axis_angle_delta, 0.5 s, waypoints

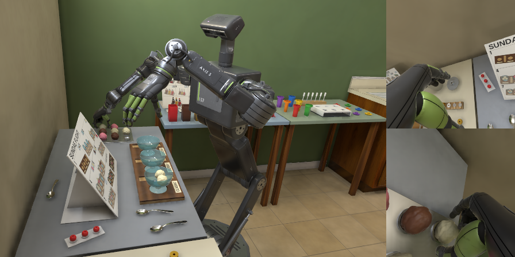R 312 -664 34, -25 -16 -96, 77 -63 -9, 35, tips 15 12 124, 15 82 126, 6 43 74, -10 40 66, -22 39 59. L 542 166 405, 0 0 -100, -100 0 0, 96, tips 15 12 123, 21 -106 124, 4 -106 125, -13 -107 122, -28 -104 102. Base. Camera 989 891 722, -62 -69 -38, -76 64 8

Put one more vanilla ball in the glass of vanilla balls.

right position: 0.1 0.0 0.0; gripper: 2.4; thumb: 0.0 0.8 0.0; index: 0.0 -1.0 0.0; middle: 0.0 0.0 -0.1; ring: 0.0 0.0 0.0; little: 0.1 0.0 0.0
left position: 0.0 0.0 0.0
base: 0.0 0.0 0.0
